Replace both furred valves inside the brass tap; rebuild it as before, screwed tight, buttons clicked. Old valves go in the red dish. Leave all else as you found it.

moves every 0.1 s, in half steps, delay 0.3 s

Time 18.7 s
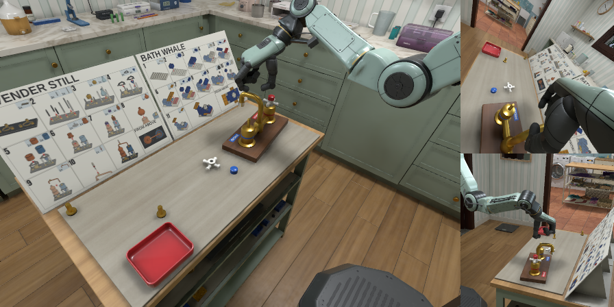C540 R521592439496600499404496473023t522527629i522585631m508552589r487548580e596555380

R538538545
R519538522502502499500
R506524507
hold
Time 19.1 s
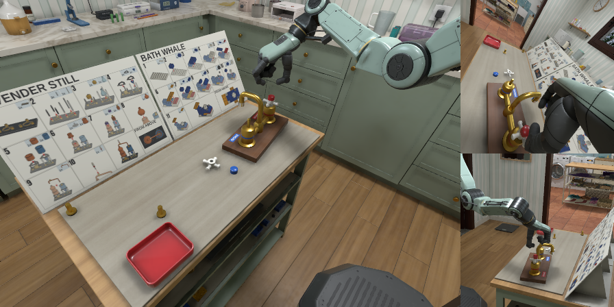C540 R535596456496600498403495475023t522527629i522585631m508552589r487548580e601549391

hold
R499516498
R499534498
R498542501
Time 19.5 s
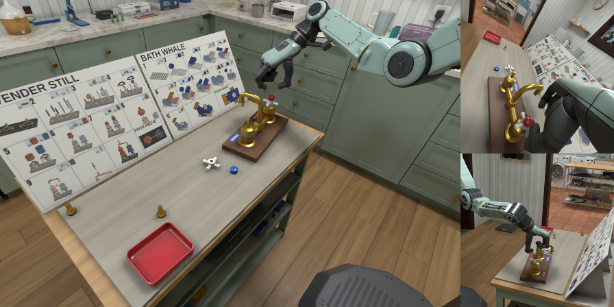C540 R537600457496600499403496476022t522527629i522585631m508552589r487548580e602549392

R498540501
R500532500
R502522499
R500512500
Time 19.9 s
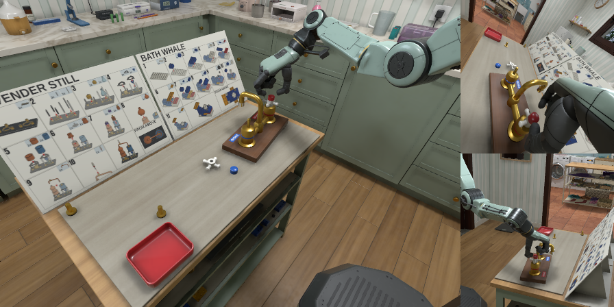C540 R537607457496600499403496476022t522527629i522585631m508552589r487548580e602549392

hold
hold
hold
R500498500i500498500
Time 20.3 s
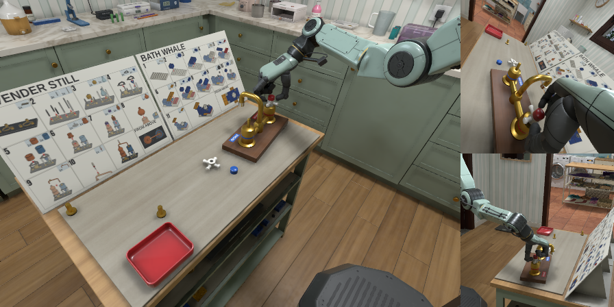C540 R537611457496600499403496476022t522527629i522585631m508552589r487548580e602549392

Rt500504500i501495500
Ri501495500
Rt500504500i501495500
R500502500i500495500
Rt500502500i500495500
Rt500502500i500495500
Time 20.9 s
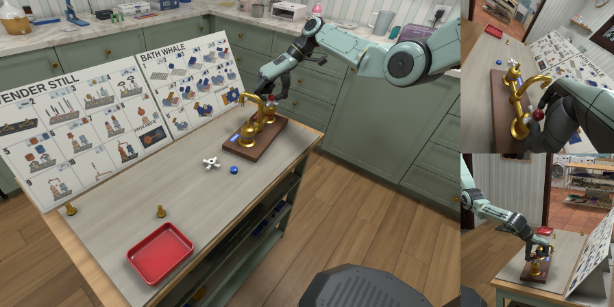C540 R537611457496600499403496476018t522530629i523581631m508552589r487548580e602549392

Rt500503500i501495500
Rt500504500i500499500
Rt500503499i500497498
Rt501510495i502489494m500500497r500501497
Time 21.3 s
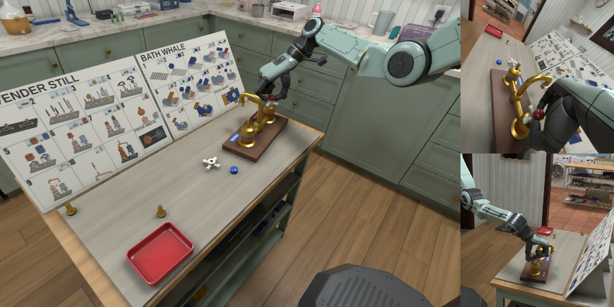C540 R537611457496600499403496476011t522534629i524575631m508552589r487548580e602549392

R499498498t502517492i504483491m500500496r500500496
R499494498t502518491i504482490m500500496
R499488498t502520491i503481490m500500496r500500497
R501482498i499481489m500500496r500500497
R499476498t504521489i500480488m500500496r500500497
R500476500m500500496r500501497
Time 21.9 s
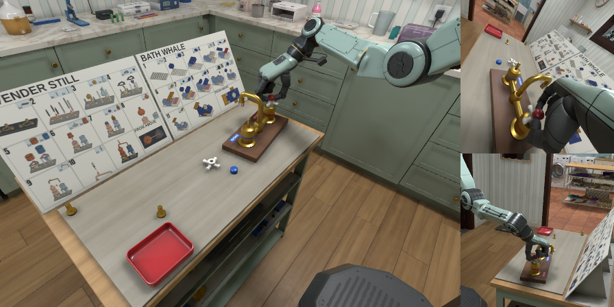C540 R537611458496600499403496476007t522536629i529572630m508553586r487548576e602549392

R502484499t504520490i502481490m500500496r500501497
R500486500
R500486500m500501497r500501497
hold
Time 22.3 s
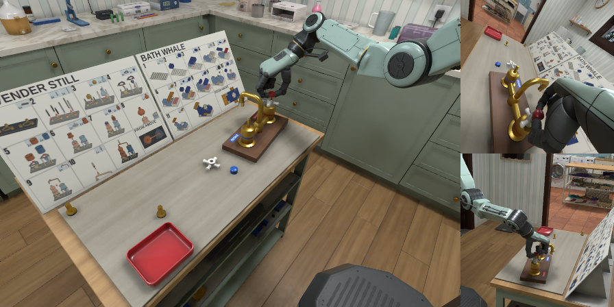C540 R536607457496600499403496476006t522537628i525571630m508553580r487549572e602549392

hold
R500500500i504481489r500501499
hold
R500498500t502518492i503482490r500501499
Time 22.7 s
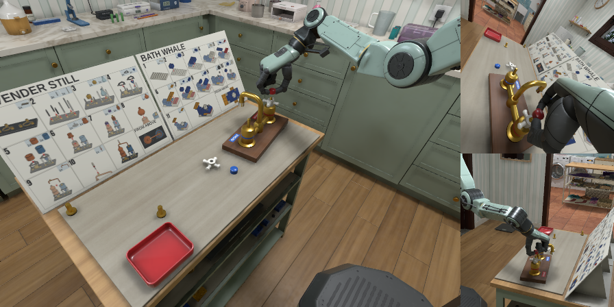C540 R537605457496600499403496476006t523537628i524572631m508554576r487550569e602549392

R503486497t502515493i503485492
R510476493t502513494i499486492
R528482482t504512495i495488492
R545498469t503511496i500489494
